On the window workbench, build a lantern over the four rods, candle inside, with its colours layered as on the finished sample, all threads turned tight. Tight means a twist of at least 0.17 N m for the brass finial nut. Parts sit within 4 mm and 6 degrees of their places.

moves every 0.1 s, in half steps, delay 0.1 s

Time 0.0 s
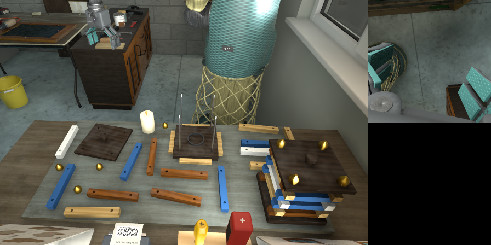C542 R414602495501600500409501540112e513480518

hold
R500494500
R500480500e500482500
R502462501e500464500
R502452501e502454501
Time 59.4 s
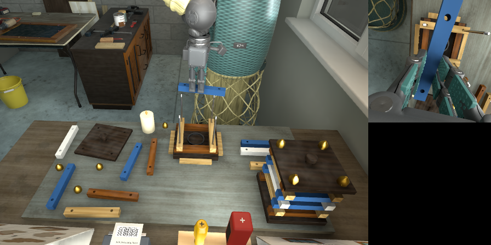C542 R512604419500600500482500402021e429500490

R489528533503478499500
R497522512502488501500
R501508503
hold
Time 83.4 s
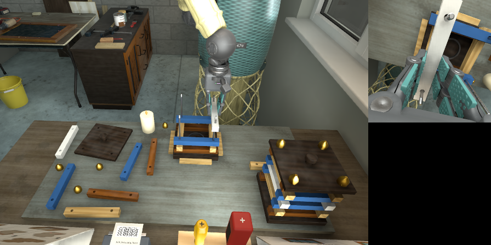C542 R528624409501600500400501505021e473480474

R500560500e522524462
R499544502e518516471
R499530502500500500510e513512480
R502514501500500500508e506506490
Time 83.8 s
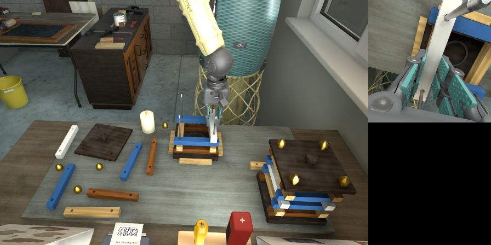C542 R528636410501600500400501505021e477485466

Re501502498
hold
hold
hold
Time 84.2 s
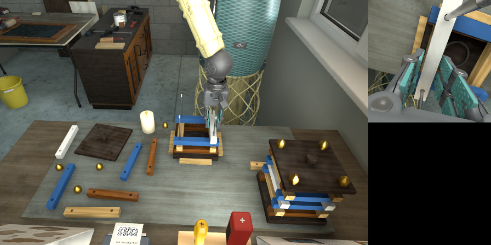C542 R528637410501600500400501505030e478486465

R500500500
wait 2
R500472500500500500509
R493444500e476478539
R468430501e453478553
R439438504e434486560
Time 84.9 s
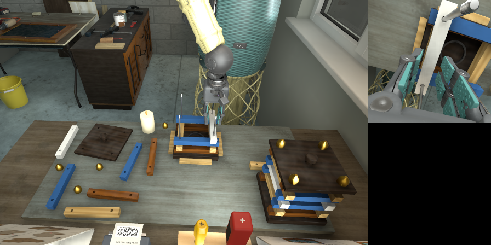C542 R528631409501600500400501505039e476483469

R412460501e425496555
R400486501e424508546
R396502501e429516538
R395510502501500503500e434520534
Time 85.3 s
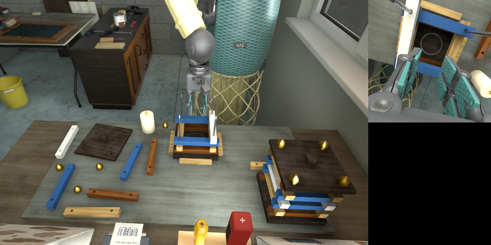C542 R513622410501600500400501505038e460482481

R396514503e438522532
R396518503e439524533
R395518502e442526532
R395518502e444526533
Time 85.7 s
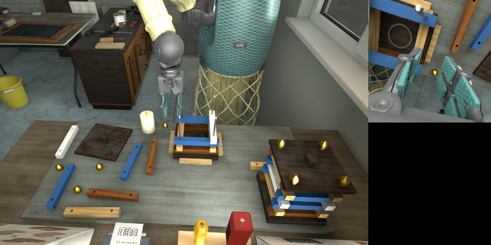C542 R491625410501600500400501504039e445487488

R396516503e445528534
R396516503e448528534
R396516501e451530533
R397518502499498502500e454532532
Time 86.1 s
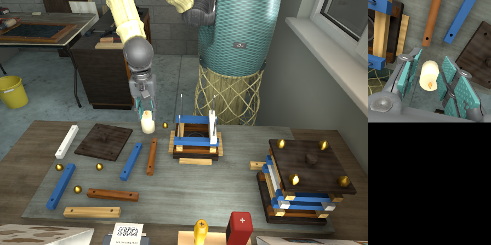C542 R465629410501600500400501504039e432494496

R397518502e455532531
R395516502e458532530
R397514502e460534529
R397516502e461536528
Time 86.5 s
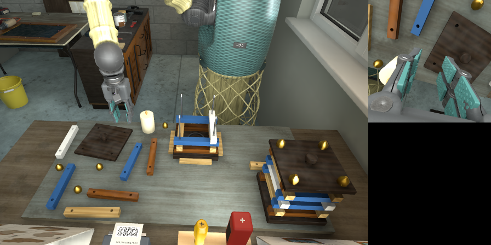C542 R442633411501600500400501504039e421502503

R396514503e463534524
R396516503e467536522
R397516502e469538519
R397518502e470540517
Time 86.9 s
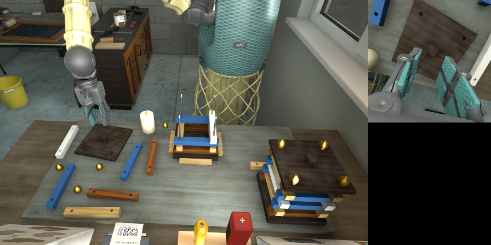C542 R419637411501600500400501504038e412510509

R397518502e471540512
R402524502e474542507
R409530502e477542500
R422538500e480542494
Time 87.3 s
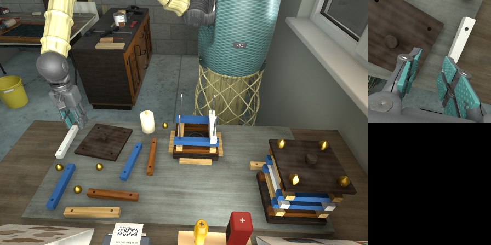C542 R397641411501600500400501504039e406519512

R450542501501498503500e486534489
R478540501
R498522499499500502500
R504506500
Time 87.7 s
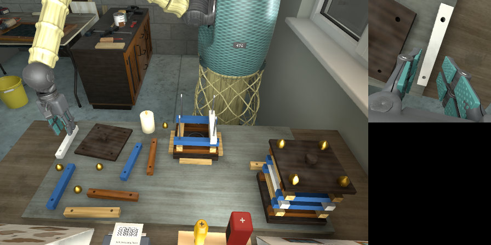C542 R385650411501600500400501503039e402527511

hold
hold
hold
hold
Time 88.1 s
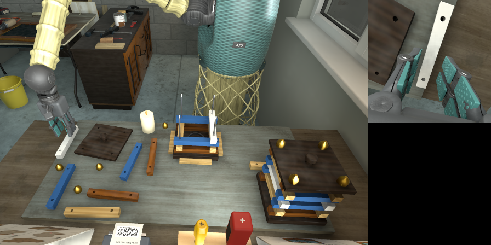C542 R385651411500600500400500503039e402527510

R503498499
hold
R500500500
hold
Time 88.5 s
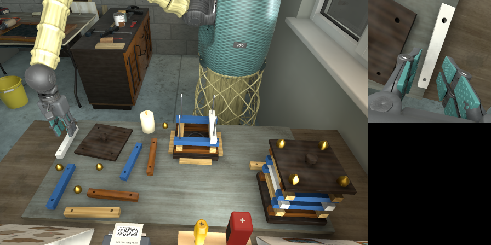C542 R385651411500600500400500503039e402527510

hold
hold
R502518501
R502538501
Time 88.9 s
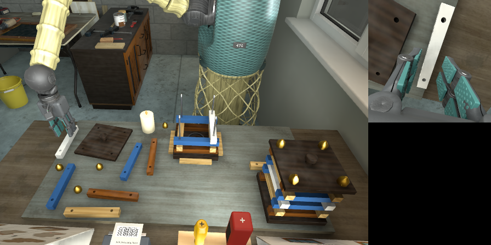C542 R385651411500600500400500503039e402527510

R500542500
R500532500
R502516501
hold
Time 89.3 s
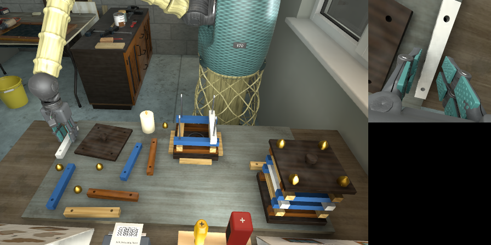C542 R385659411500600500400500503039e402530507

hold
R503498499500500500462
hold
hold
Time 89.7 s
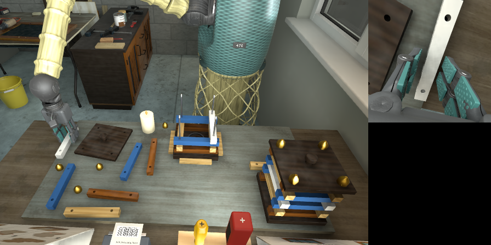C542 R385660411500600500400500503038e402530506

hold
hold
hold
R502498501
